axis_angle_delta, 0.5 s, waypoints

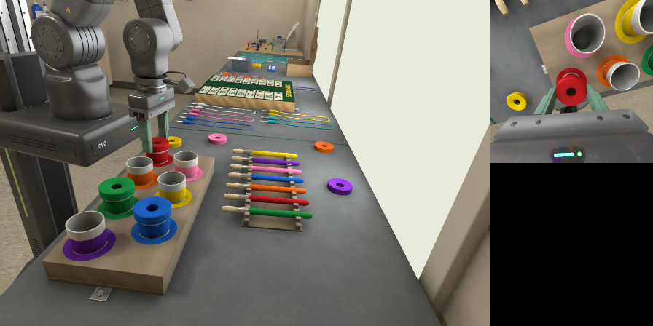R 318 -63 87, 0 0 -100, 0 -100 0, 58. Camera 693 -635 382, -23 86 -46, 95 30 7

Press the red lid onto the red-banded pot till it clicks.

position: 0.2 0.0 -0.2; rotation: 0.89 0.29 0.35 0.2; gripper: 7.8
